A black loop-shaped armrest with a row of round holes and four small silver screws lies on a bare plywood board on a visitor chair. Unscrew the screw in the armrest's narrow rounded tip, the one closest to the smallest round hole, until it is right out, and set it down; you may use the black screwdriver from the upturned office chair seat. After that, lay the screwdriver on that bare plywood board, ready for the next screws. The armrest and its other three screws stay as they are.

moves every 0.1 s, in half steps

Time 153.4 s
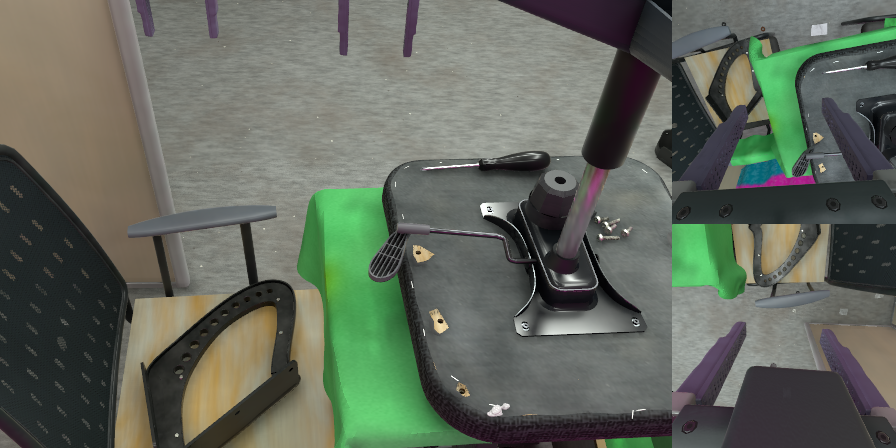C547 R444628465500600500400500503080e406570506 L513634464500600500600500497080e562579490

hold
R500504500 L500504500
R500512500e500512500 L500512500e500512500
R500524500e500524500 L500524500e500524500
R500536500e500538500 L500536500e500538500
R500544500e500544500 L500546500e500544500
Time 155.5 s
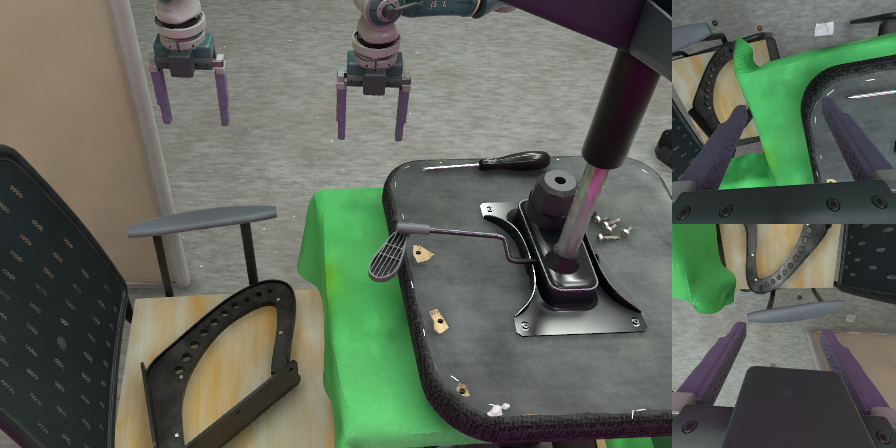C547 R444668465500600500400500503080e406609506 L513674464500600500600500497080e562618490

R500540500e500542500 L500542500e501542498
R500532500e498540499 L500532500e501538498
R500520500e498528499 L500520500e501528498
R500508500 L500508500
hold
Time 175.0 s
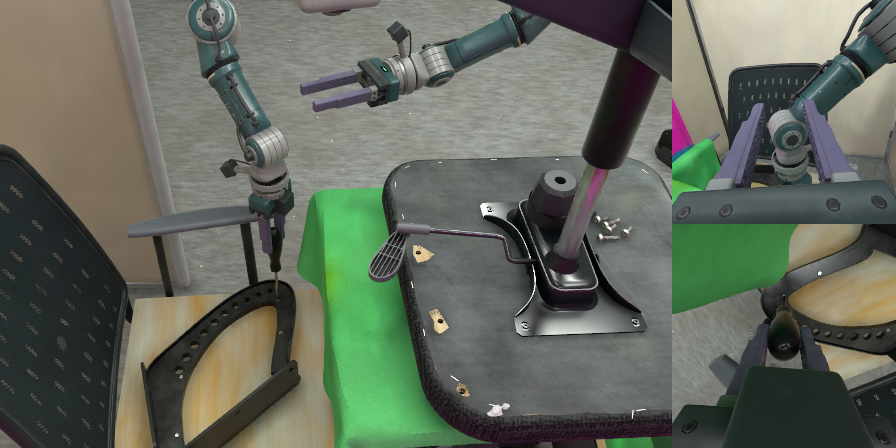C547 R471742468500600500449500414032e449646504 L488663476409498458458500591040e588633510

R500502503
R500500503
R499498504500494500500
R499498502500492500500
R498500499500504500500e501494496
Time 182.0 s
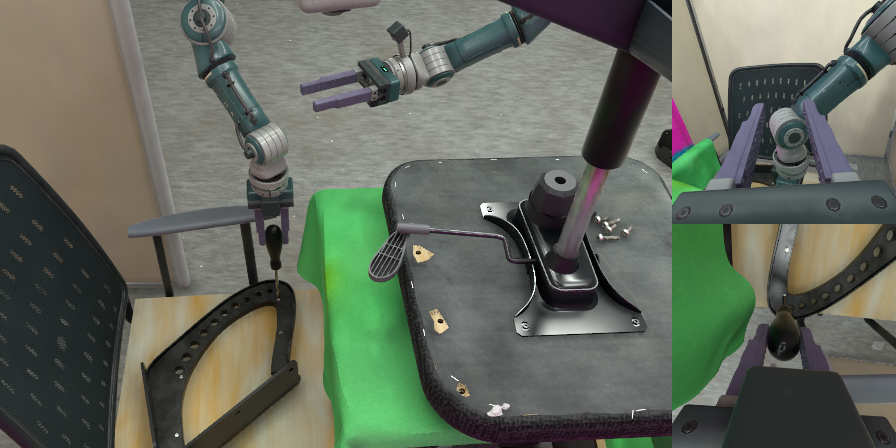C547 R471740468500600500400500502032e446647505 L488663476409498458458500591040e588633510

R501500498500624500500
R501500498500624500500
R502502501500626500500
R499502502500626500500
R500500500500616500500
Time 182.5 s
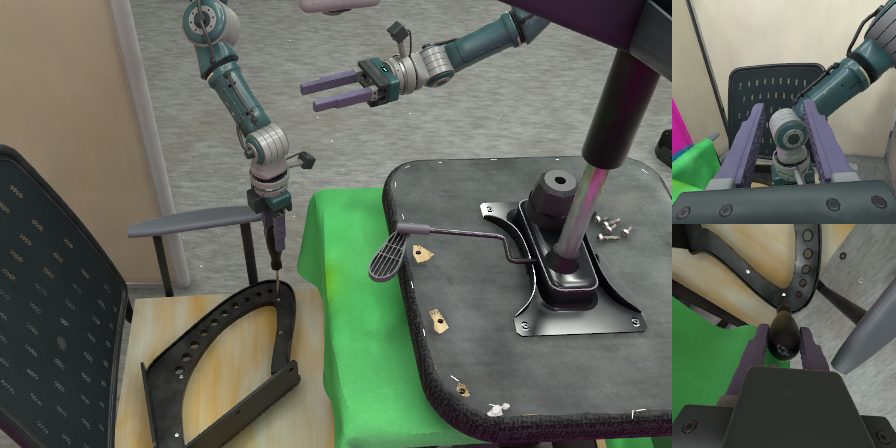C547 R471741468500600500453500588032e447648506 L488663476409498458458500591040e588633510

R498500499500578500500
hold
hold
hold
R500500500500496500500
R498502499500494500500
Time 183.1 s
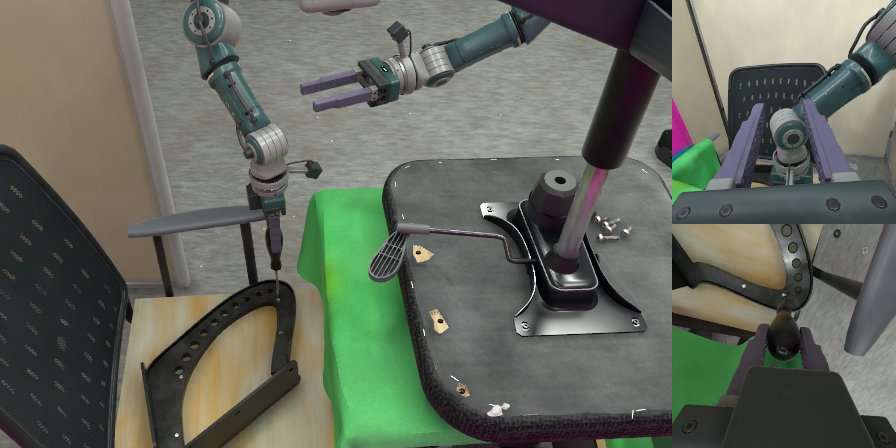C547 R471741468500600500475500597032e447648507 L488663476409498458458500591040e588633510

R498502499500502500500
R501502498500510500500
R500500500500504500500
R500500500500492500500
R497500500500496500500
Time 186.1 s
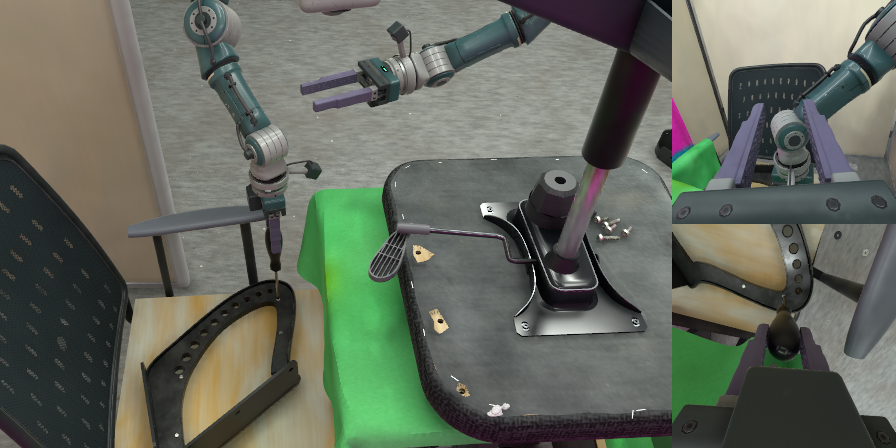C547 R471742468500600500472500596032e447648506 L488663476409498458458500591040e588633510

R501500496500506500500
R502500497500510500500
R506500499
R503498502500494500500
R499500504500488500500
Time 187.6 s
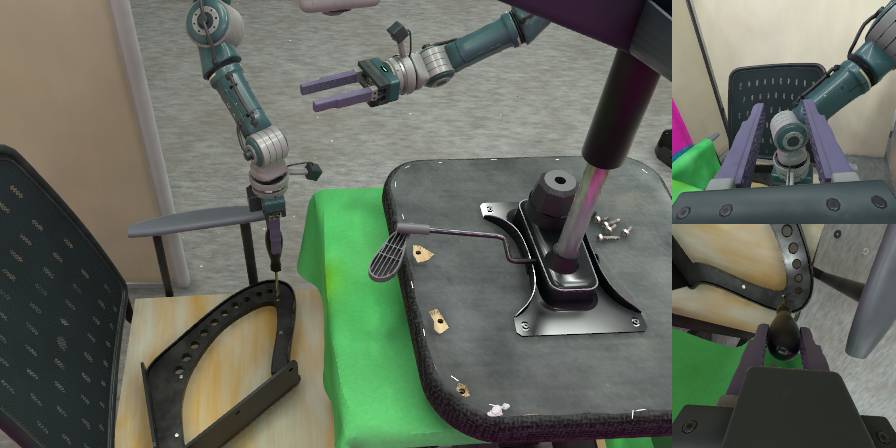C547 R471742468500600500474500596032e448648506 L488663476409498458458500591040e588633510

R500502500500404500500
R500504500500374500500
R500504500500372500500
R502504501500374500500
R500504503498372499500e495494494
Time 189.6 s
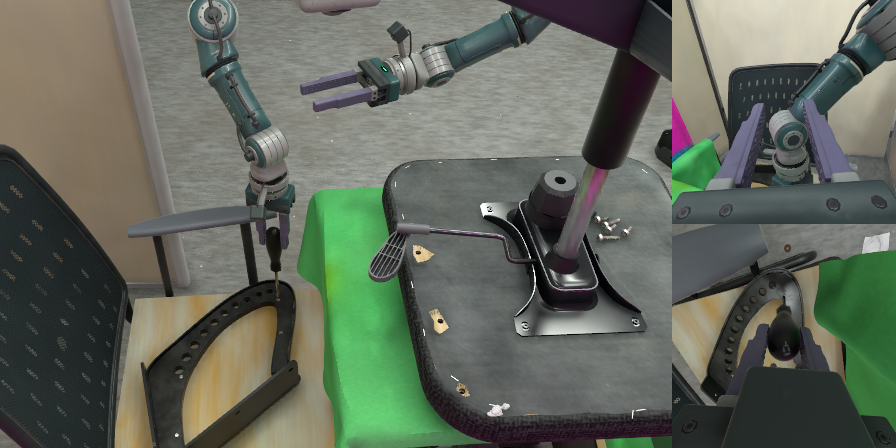C547 R471742468500600500599500484032e448645503 L488663476409498458458500591040e588633510

R500502503500380500500
R499502502500422500500
hold
R499502502500502500500
R500500503500514500500
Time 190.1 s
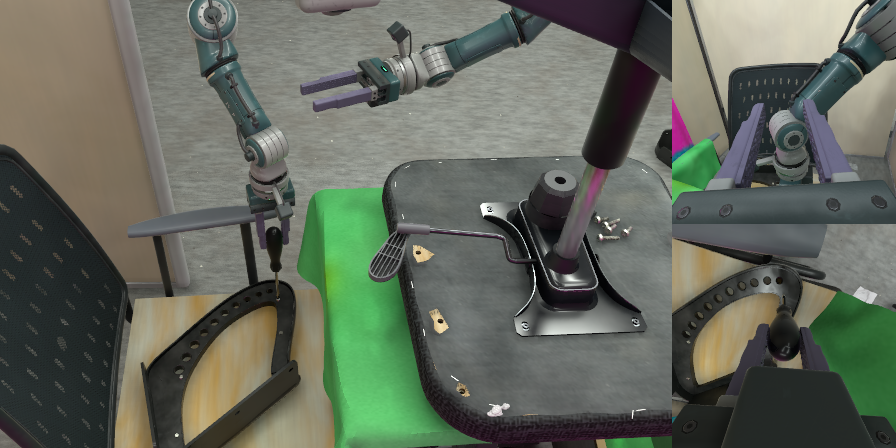C547 R471742468500600500596500526032e448645503 L488663476409498458458500591040e588633510

R500496503500514500500
R500492500
R500490500e492490491
R500492500500508500500e493490492
R498496499500548500500e495496496
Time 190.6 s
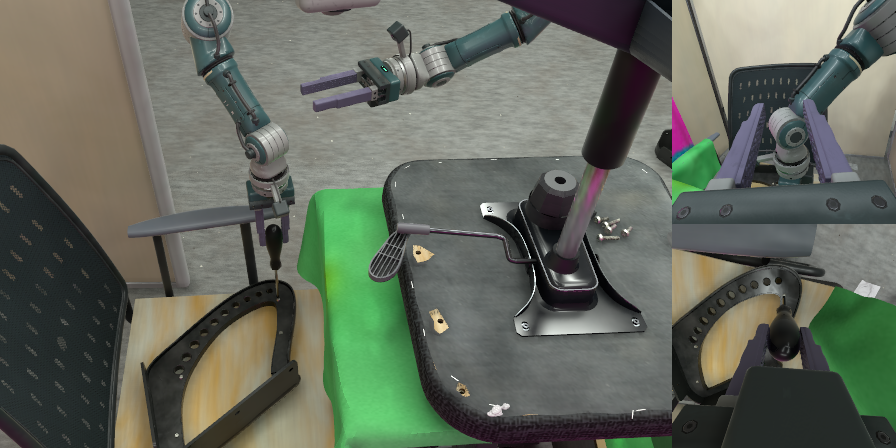C547 R471740468500600500598500518032e446643501 L488662476409498458458500591040e588633510

R500498500500592500500
R500500500500618500500
R500500500500624500500
R500500500500624500500
R500500500500626500500
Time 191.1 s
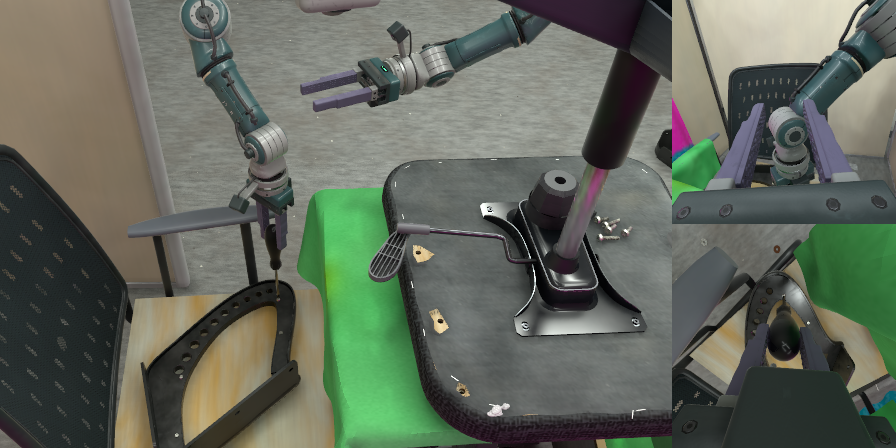C547 R471740468500600500568500427032e446644502 L488663476409498458458500591040e588633510

R500500500500626500500
R498500499500624500500e503500500
R499500502502622501500
R500500500502624501500
R502500501500624500500
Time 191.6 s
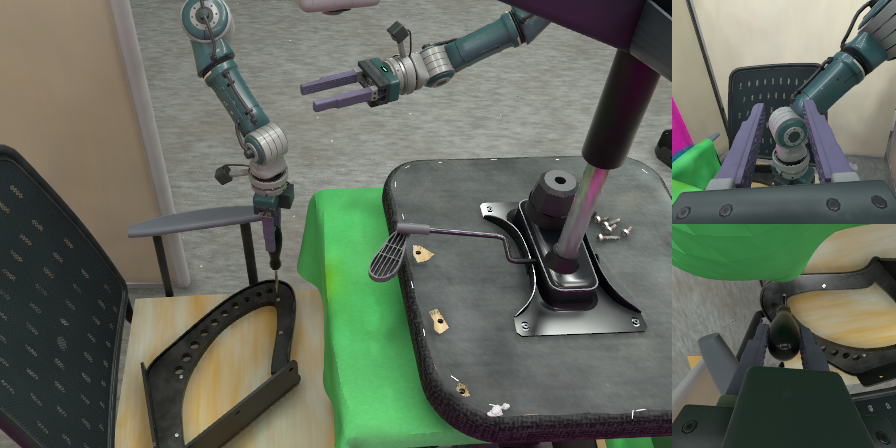C547 R471740468500600501469500405032e446645503 L488663476409498458458500591040e588633510

R500500500500624500500
R500500500500624500500
R500500500500624500500
R502500501500624500500e497504500
R501500498500626500500
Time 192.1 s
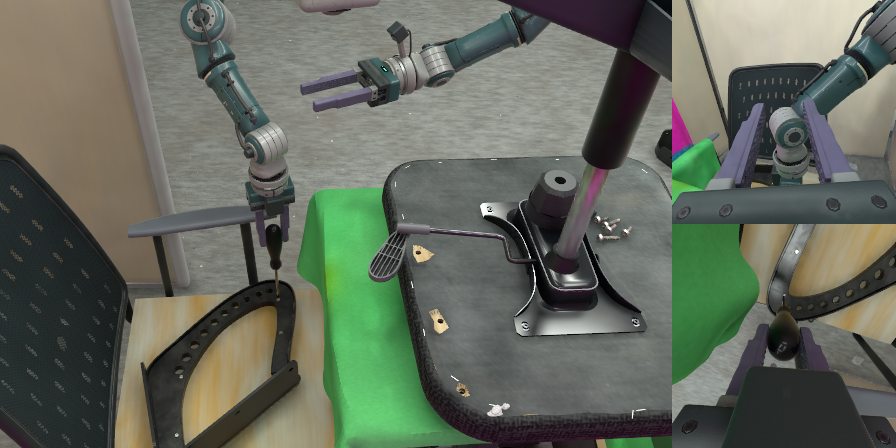C547 R471740468500600500402500481032e446647505 L488663476409498458458500591040e588633510

R501500498500626500500
R500500500500624500500
R500500500500624500500
R500500500500624500500
R500500500500624500500
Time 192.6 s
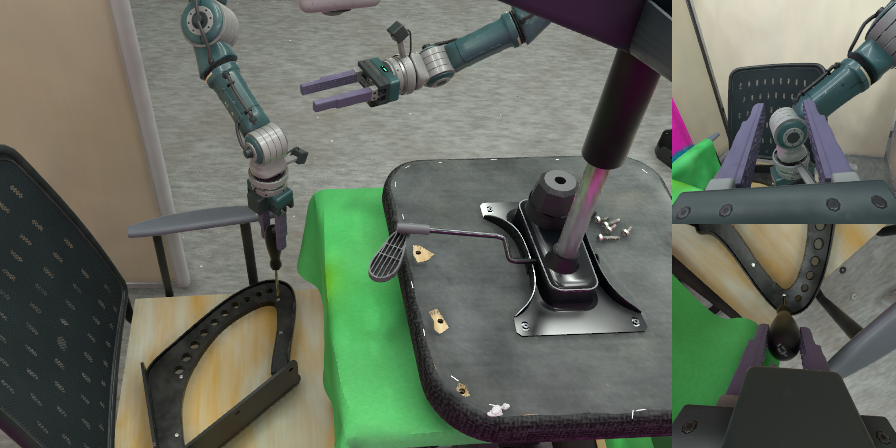C547 R471740468500600500435500576032e446648506 L488663476409498458458500591040e588633510

R500502500500616500500
R500502500500574500500
R500502500
R498502499499508502500
R501502498500510500500
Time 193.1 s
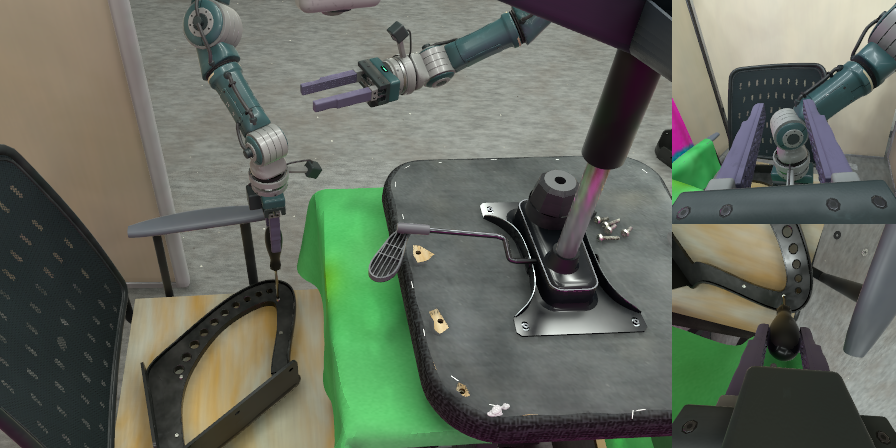C547 R471741468500600500475500597032e447649507 L488663476409498458458500591040e588633510

R500502500500502500500
R500500500500492500500
R498500499500496500500
R498500499500508500500
R500500497500504500500
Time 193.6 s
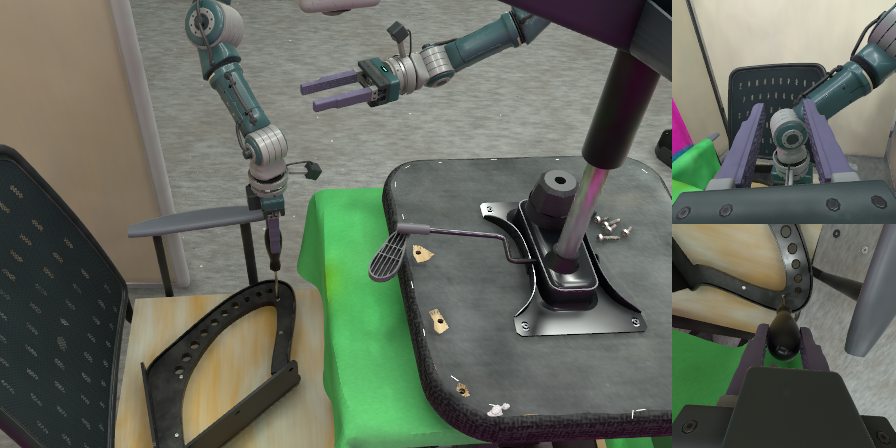C547 R471741468500600500477500597032e448649507 L488663476409498458458500591040e588633510

R501500498500492500500
R503500500500496500500e499494494
R503502500500508500500
R500502500500508500500
R499504502500500500500
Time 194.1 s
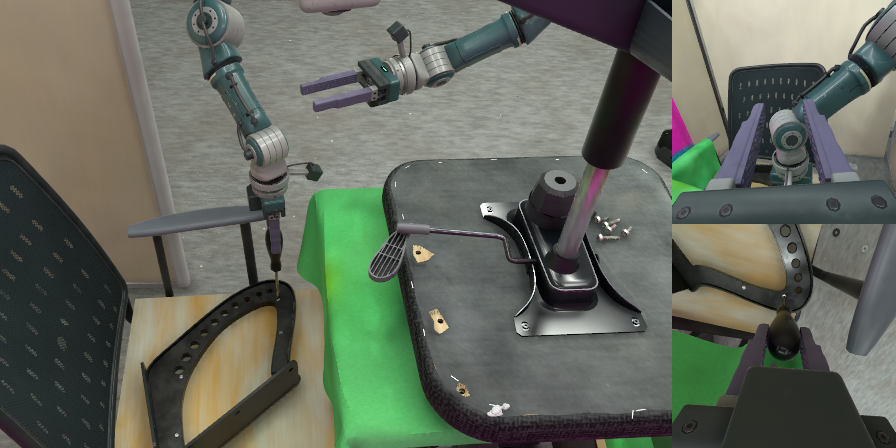C547 R471741468500600500477500597032e449648506 L488663476409498458458500591040e588633510

R499502502500494500500
hold
hold
R500502500500452500500
R500502500500404500500
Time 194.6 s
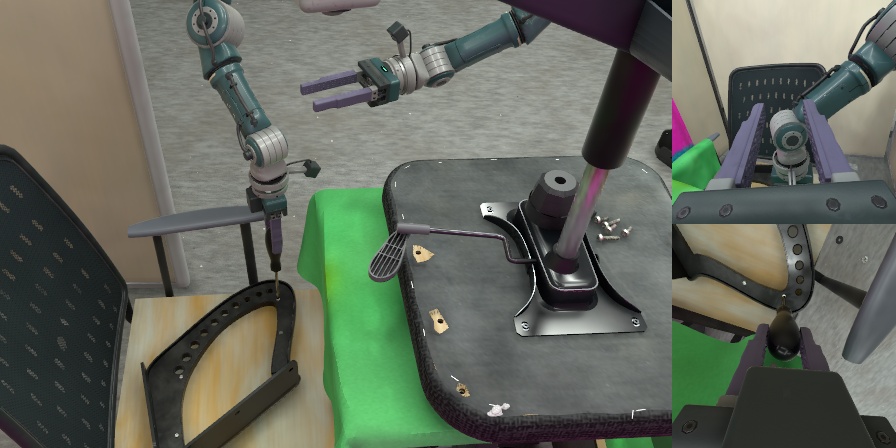C547 R471742468500600500457500590032e448648506 L488663476409498458458500591040e588633510

R500504500500376500500
R500504503500372500500
R500504503498372499500
R500504503498372499500
R499504502500372500500
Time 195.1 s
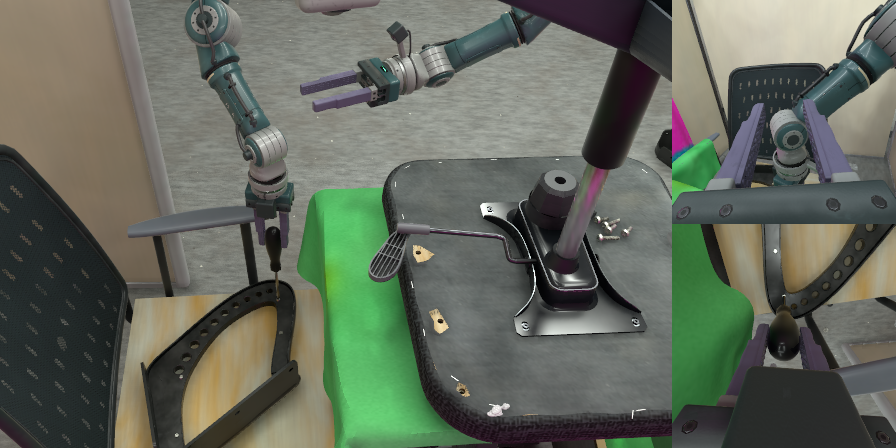C547 R471742468500600500400500506032e448648506 L488663476409498458458500591040e588633510

R502504501500372500500
R502504501500370500500e501492493
R500504503500372500500
R500504503498370499500
R500504503498370499500
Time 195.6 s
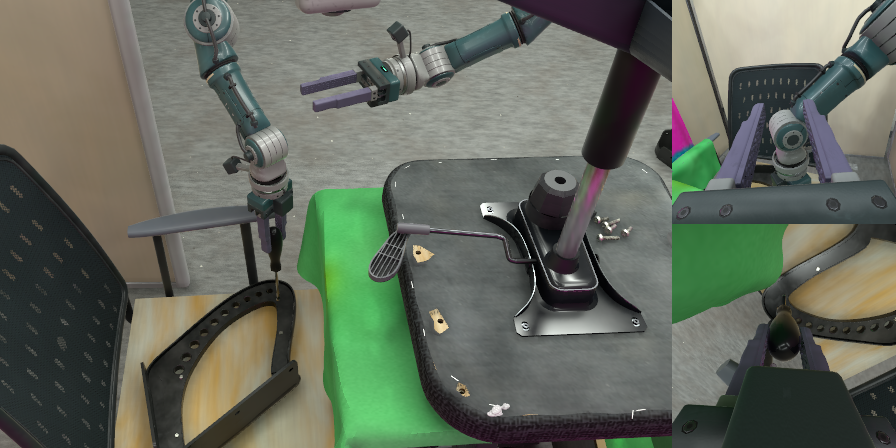C547 R471741468500600500449500414032e448646504 L488663476409498458458500591040e588633510

R500504503500372500500
R502504501500372500500
R500504503500372500500
R499504502500374500500
R499504502500374500500
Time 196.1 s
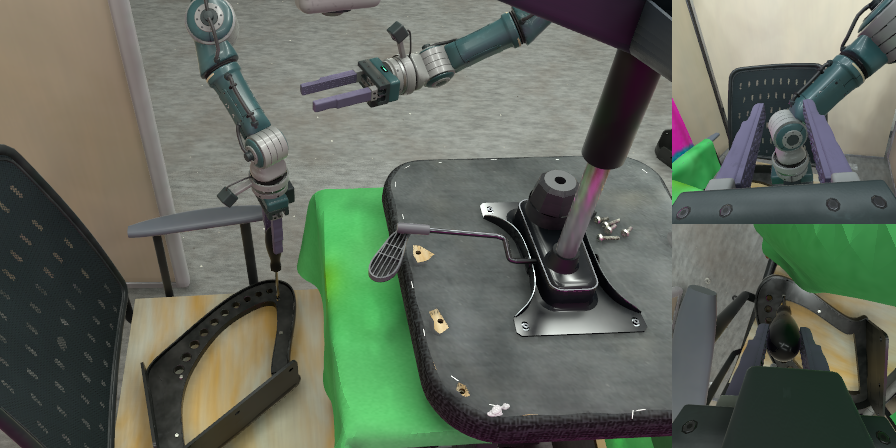C547 R471741468500600501551501414032e448646504 L488663476409498458458500591040e588633510

R500504503500372500500e504492495
R500502503498372499500
R500502503498370499500
R499502502500372500500
R500502500500380500500
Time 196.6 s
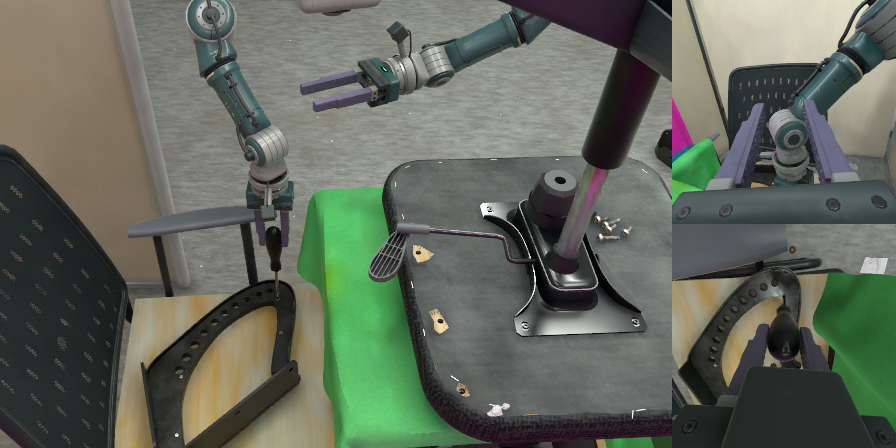C547 R471741468500600500600500505032e448645502 L488663476409498458458500591040e588633510

R500504500500420500500
hold
R500502503499500502500
R500500503499514502500
R499496502
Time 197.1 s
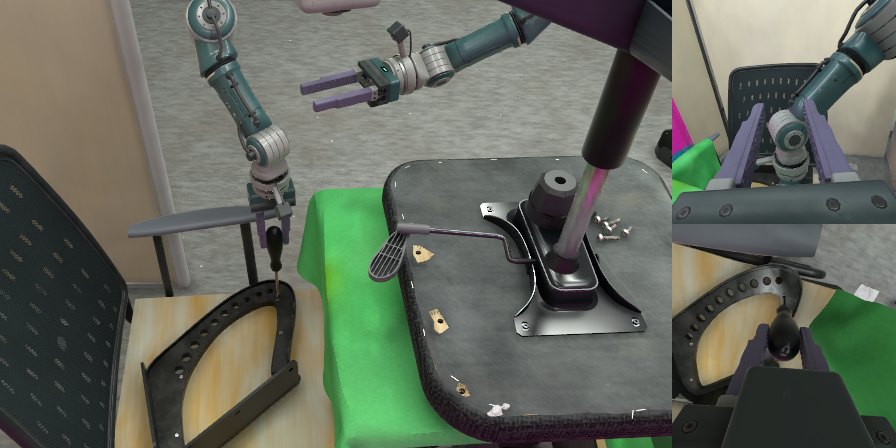C547 R471741468500600500597500523032e448644502 L488663476409498458458500591040e588633510

R499492502500506500500
R500492500
R500494500500508500500
R498496499500548500500
R498496499500592500500
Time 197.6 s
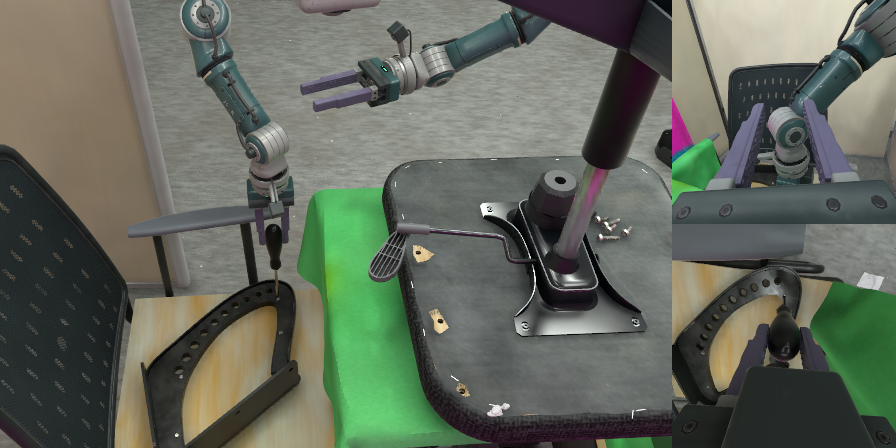C547 R471740468500600500600500503032e446644502 L488663476409498458458500591040e588633510

R498498499500618500500
R500500500500624500500e502500501
R500500500500624500500
R501500498500626500500
R500500500500624500500
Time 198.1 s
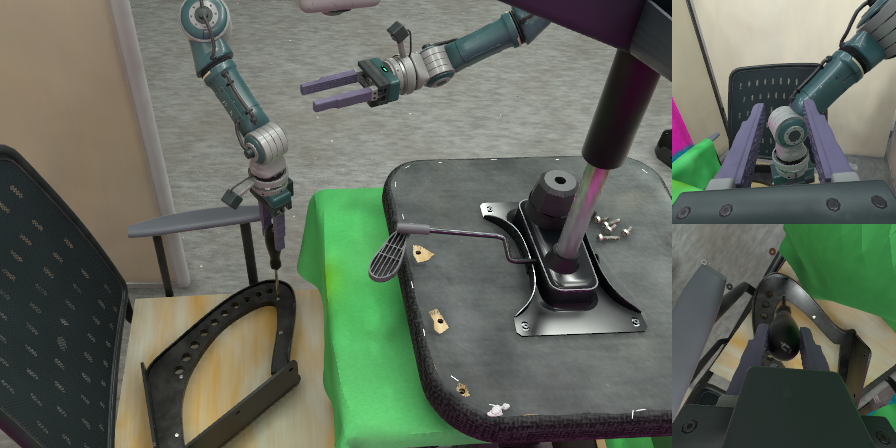C547 R471740468500600500552500414032e445645503 L488663476409498458458500591040e588633510

R500500500500624500500
R499500502500626500500
R500500500500624500500
R500500500500624500500e502502501
R500500500502624501500
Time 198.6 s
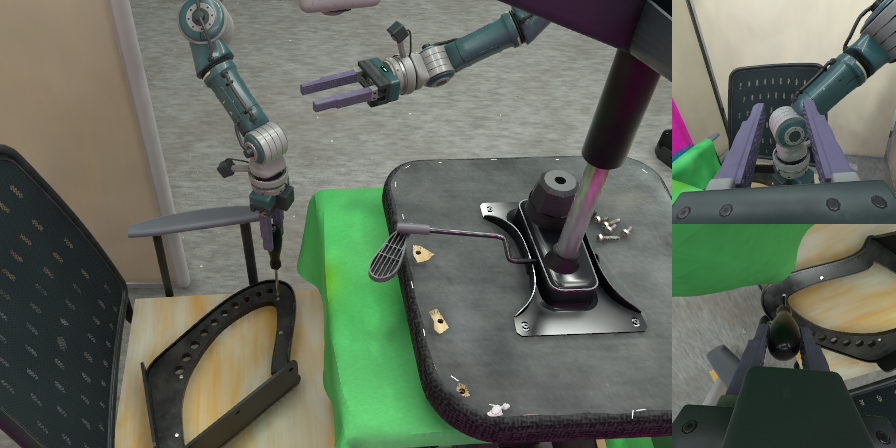C547 R471740468500600500450500413032e445646504 L488663476409498458458500591040e588633510

R500500500500626500500
R502500501500626500500
R500500500500622500500
R500500500500622500500
R500500500500624500500
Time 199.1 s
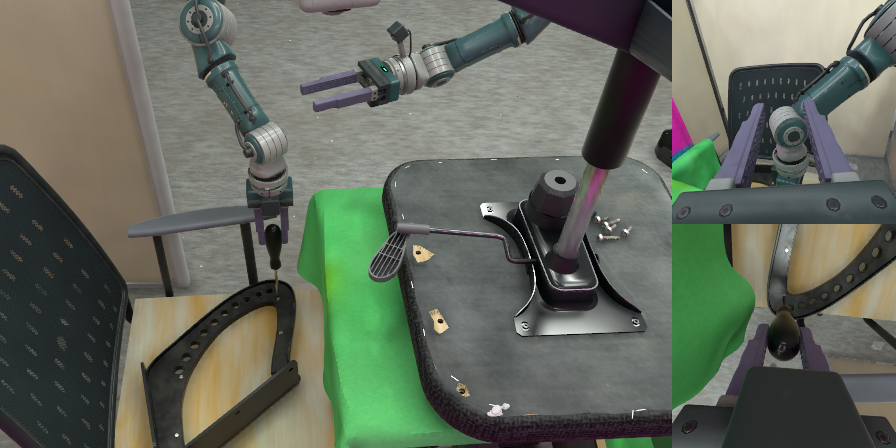C547 R471740468500600500400500502032e446647506 L488663476409498458458500591040e588633510

R500500500500624500500e500504503
R500500500500624500500
R501500498500626500500
R503500500500626500500
R500502500500618500500
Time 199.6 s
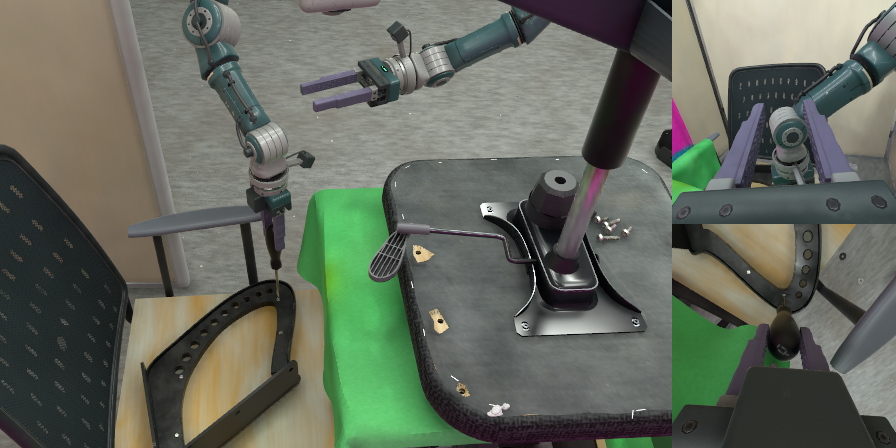C547 R471740468500600500453500588032e447649507 L488663476409498458458500591040e588633510

R498502499500574500500
hold
R501502498500508500500
R502502501500510500500
R502502501500502500500
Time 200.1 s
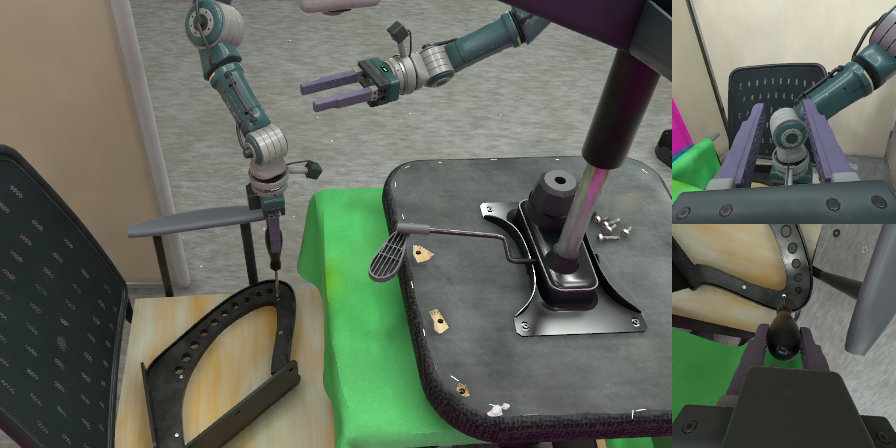C547 R471741468500600500478500597032e448649508 L488663476409498458458500591040e588633510

R499502502500492500500
R497502500500496500500
R498500499500508500500
R500500497499502502500
R501500498499492502500
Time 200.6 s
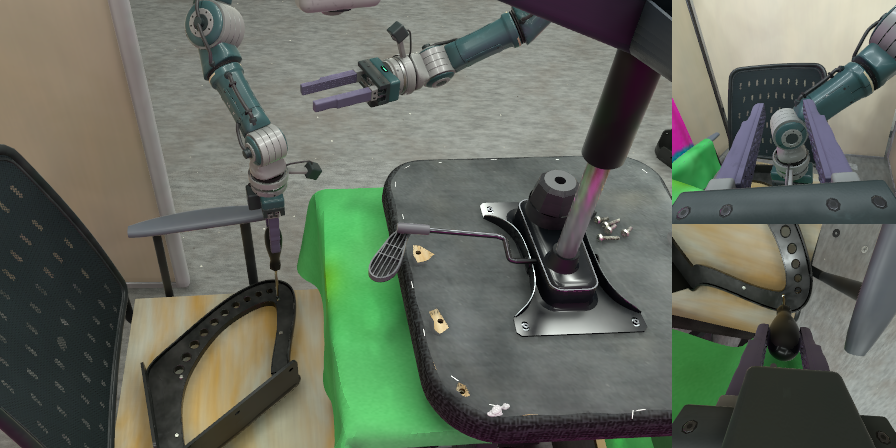C547 R471741468500600500475500597032e448650508 L488663476409498458458500591040e588633510

R501500498500496500500
R503502500500508500500
R502502501500508500500
R499504502500498500500
hold
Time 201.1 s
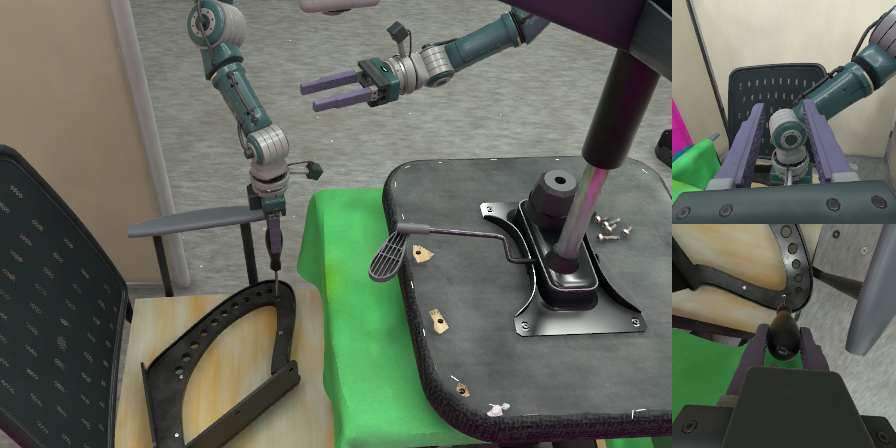C547 R471741468500600500476500597032e449649508 L488663476409498458458500591040e588633510

hold
hold
R500502503
R502500501
R500498503498496499500
R500498503500494500500
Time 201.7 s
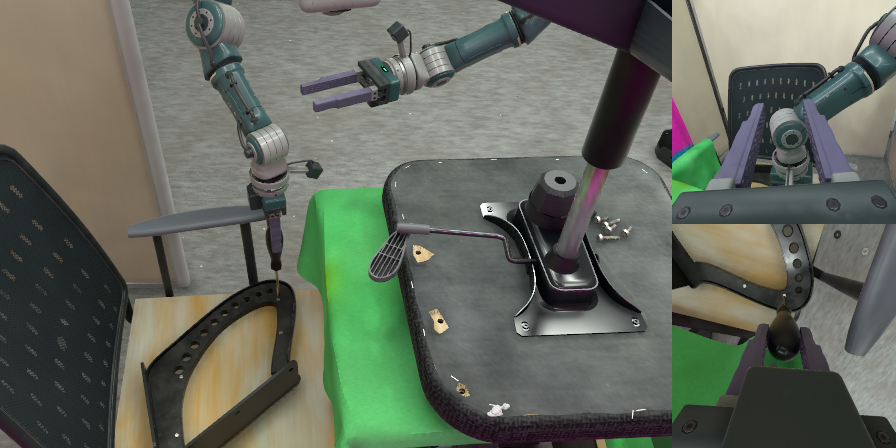C547 R471741468500600500474500597032e448650508 L488663476409498458458500591040e588633510

R496500502500502500500
R500500497500512500500
R500500497500506500500
R502500497500492500500
hold
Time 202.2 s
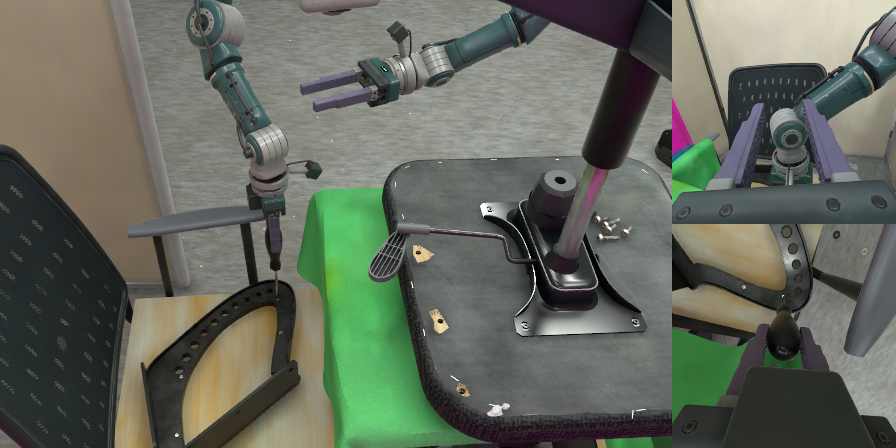C547 R471741468500600500474500597032e448650508 L488663476409498458458500591040e588633510

R503500500500498500500
R500500503500508500500
R499502504500510500500
R496502502500500500500
R496502499500488500500
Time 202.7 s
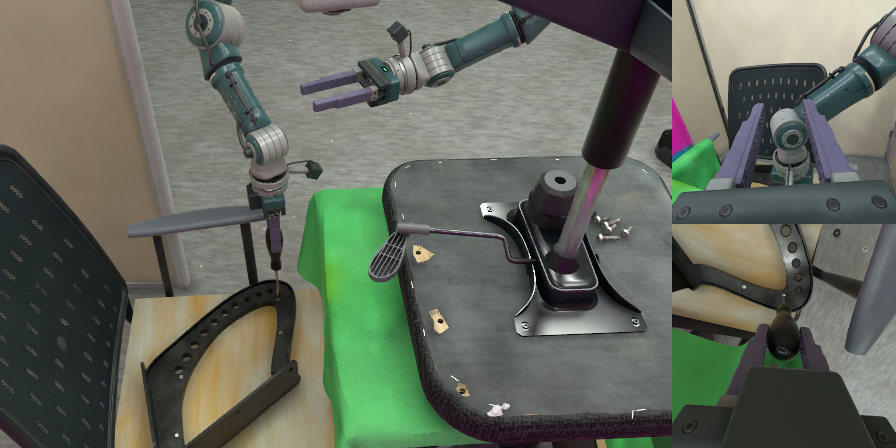C547 R471741468500600500476500597032e448650508 L488663476409498458458500591040e588633510

R497502498500494500500
R500502497500506500500
R501500498499510502500
R504502501499504502500
R502502504500492500500e492498497
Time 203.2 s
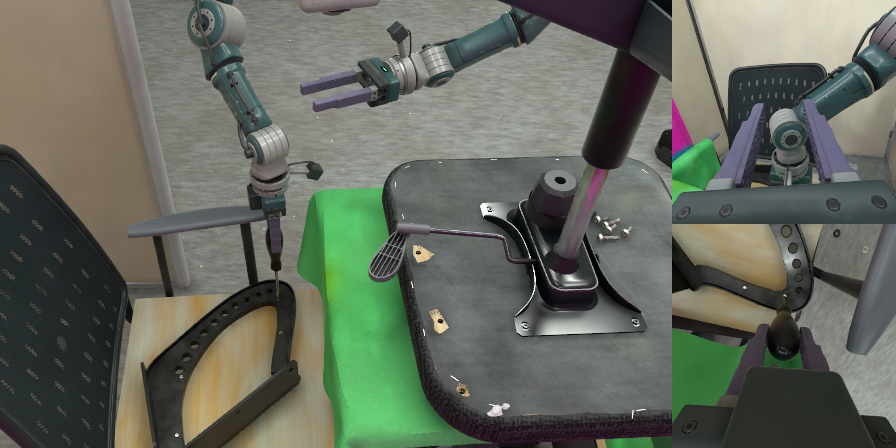C547 R471741468500600500477500597032e449650508 L488663476409498458458500591040e588633510

R499502504500488500500e488498499
R496502505501498498500
R496502502500512500500
R496500499502508501500
R500502497502498501500
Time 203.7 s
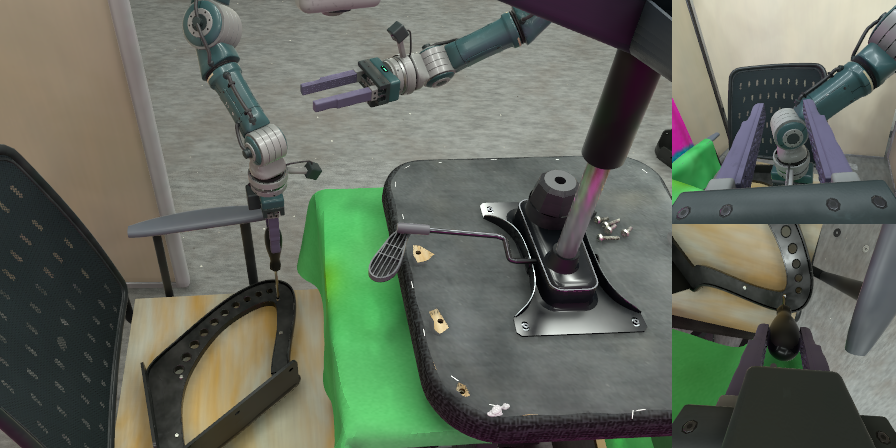C547 R470741468500600500477500597032e447649508 L488663476409498458458500591040e588633510

R501502498
R502504501
R502504504
hold
hold
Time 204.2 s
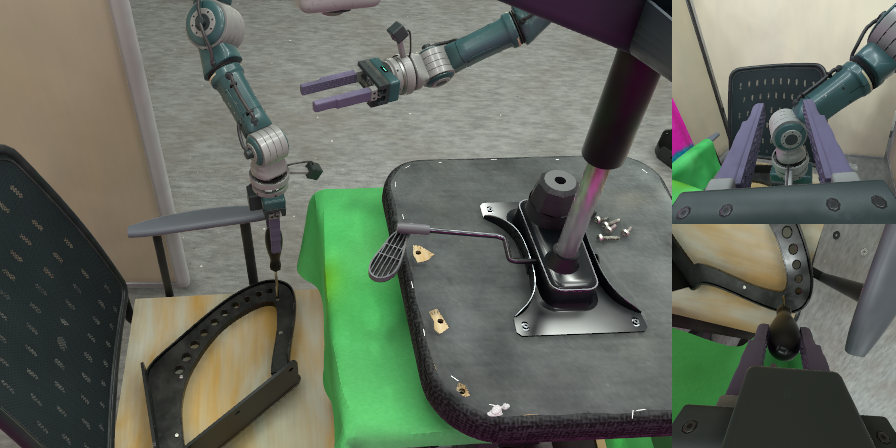C547 R471741468499600500475500597032e448649507 L488663476409498458458500591040e588633510

R500502503
R502498504
R502498504498494499500
R500498503500492500500
R498500499500504500500
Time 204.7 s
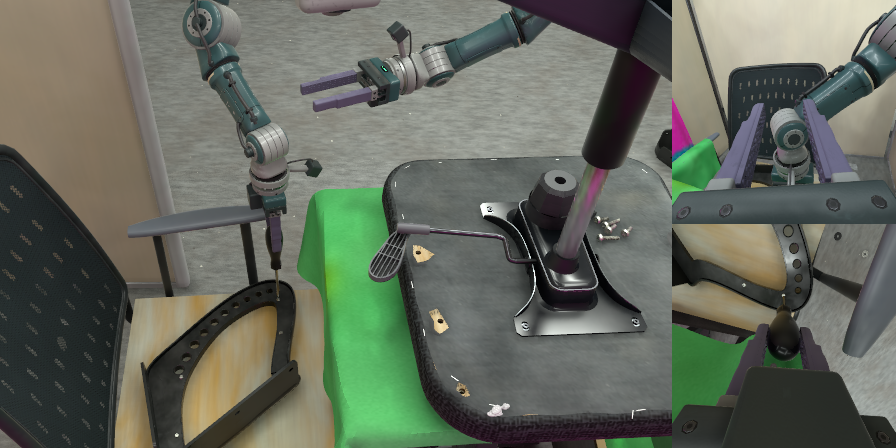C547 R471741468500600500472500596032e447650508 L488663476409498458458500591040e588633510

R498500496500518500500
R501500496500508500500
R503500500500488500500
hold
R500500503500498500500
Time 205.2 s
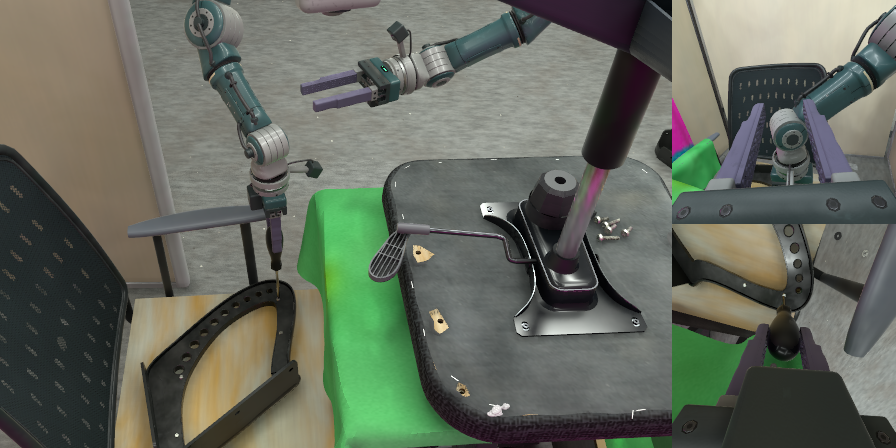C547 R471741468500600500473500596032e448649508 L488663476409498458458500591040e588633510

R499500502500512500500
R497500500500514500500
R498500499500498500500
R497500498500482500500
R500500497500490500500
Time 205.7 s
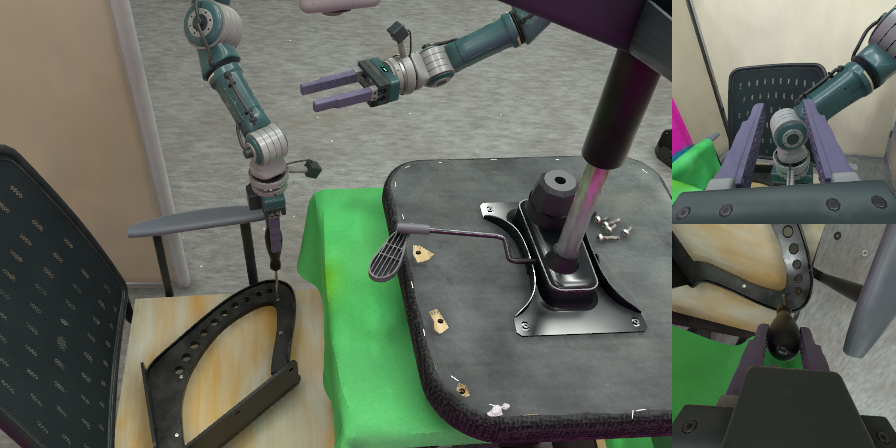C547 R471741468500600500472500596032e447650508 L488663476409498458458500591040e588633510

R504500498500508500500
R504500501500514500500
R503500502
R498500503500492500500
R496500502500484500500
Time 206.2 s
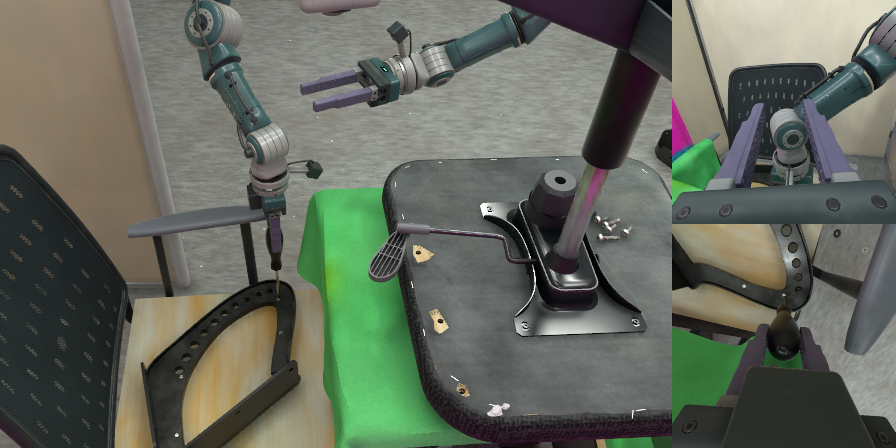C547 R471741468500600500474500597032e447650508 L488663476409498458458500591040e588633510

R496500499500498500500
R498500496500516500500
R501500496500512500500
R504500498500496500500
R503502500
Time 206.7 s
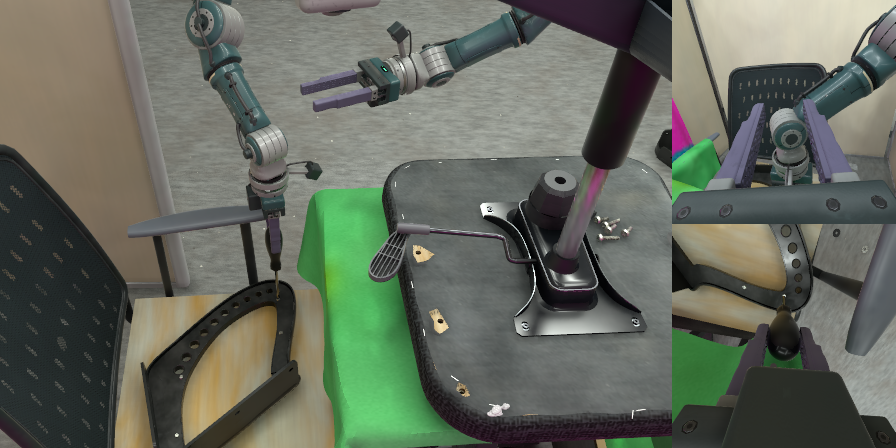C547 R471741468500600500476500597032e448650508 L488663476409498458458500591040e588633510

R502504501
hold
hold
hold
R499502502500452500500
R499502502500404500500
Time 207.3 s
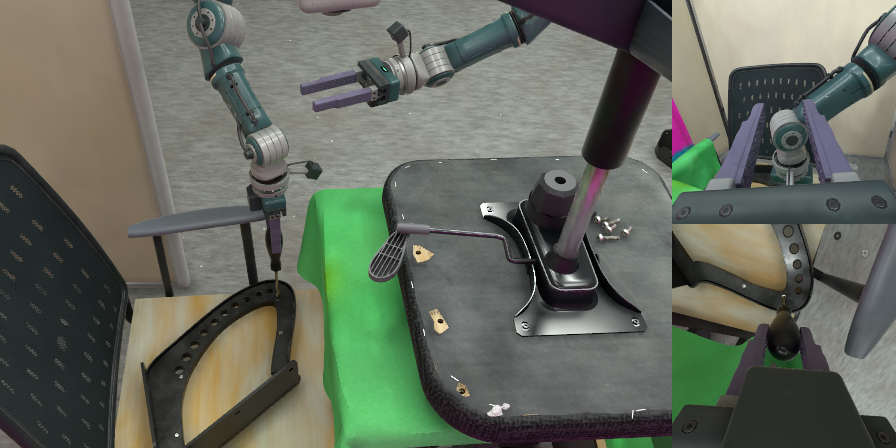C547 R471741468500600500466500594032e448649508 L488663476409498458458500591040e588633510

R499504502500376500500
R500504500500374500500
R500504500500374500500e500490490
R499504502500374500500
R499504502500372500500
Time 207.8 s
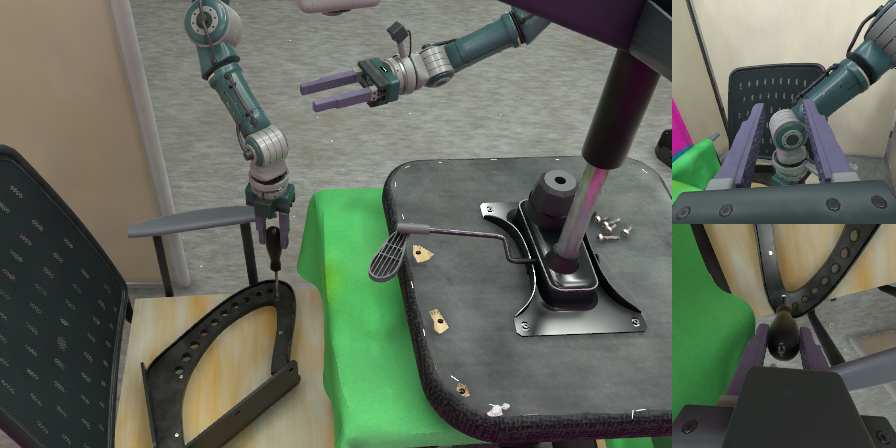C547 R471741468500600500401500517032e448648506 L488663476409498458458500591040e588633510

R500504503500370500500
R500504503500370500500
R500504503500370500500
R500504503500372500500
R499504502500370500500
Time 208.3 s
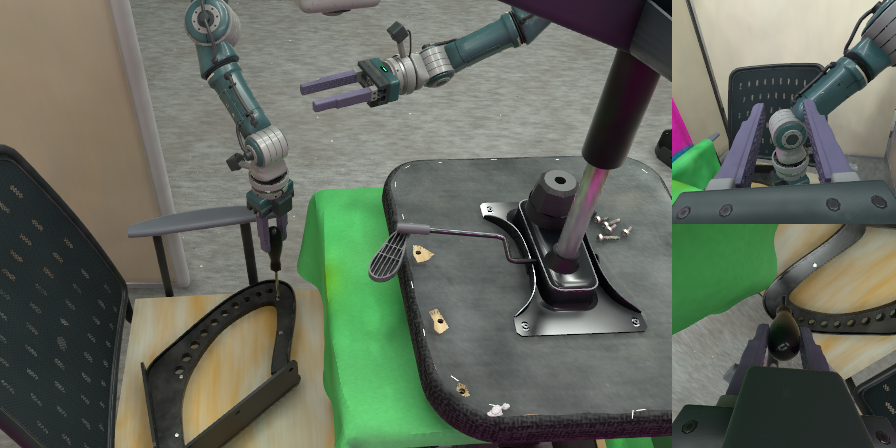C547 R471741468500600501440500420032e448647505 L488663476409498458458500591040e588633510

R499504502498372499500
R499504502498372499500
R500504503500370500500
R500504503499372502500e503492492
R500504503500374500500
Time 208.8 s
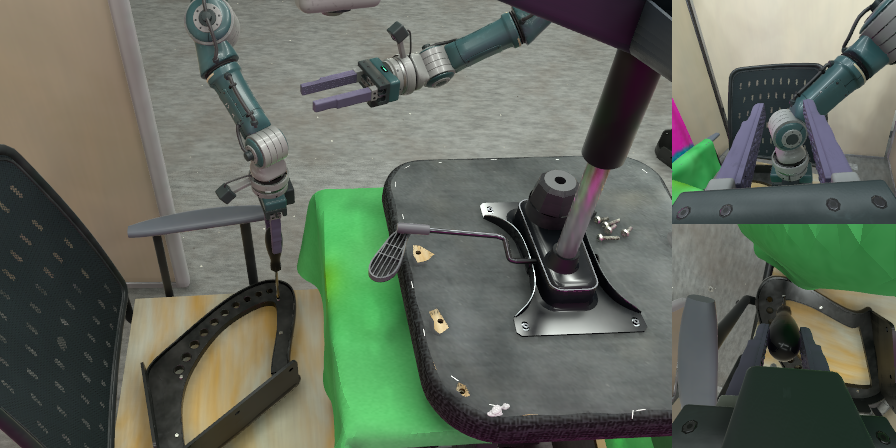C547 R471741468500600501541501409032e448646504 L488663476409498458458500591040e588633510

R499504502500370500500
R499504502500370500500
R500504503498370499500
R499504502498372499500
R499504502500380500500
